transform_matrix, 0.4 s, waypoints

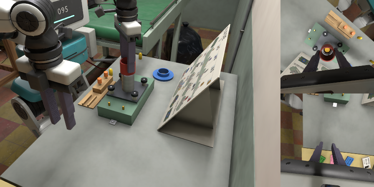R 469 -321 188, 0 0 -100, 99 17 0, 35. L 426 16 170, 0 0 -100, -82 57 0, 56. Base. Camera 836 -555 577, -42 68 -61, 84 54 2
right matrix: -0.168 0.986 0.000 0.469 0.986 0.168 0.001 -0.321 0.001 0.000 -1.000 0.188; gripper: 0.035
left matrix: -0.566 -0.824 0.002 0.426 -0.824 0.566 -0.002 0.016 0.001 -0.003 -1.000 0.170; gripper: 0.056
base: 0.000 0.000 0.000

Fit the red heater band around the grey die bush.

right matrix: -0.167 0.986 0.000 0.469 0.986 0.167 0.001 -0.321 0.001 0.000 -1.000 0.187
left matrix: -0.568 -0.823 0.002 0.427 -0.823 0.568 -0.001 0.016 0.000 -0.003 -1.000 0.164; gripper: 0.046
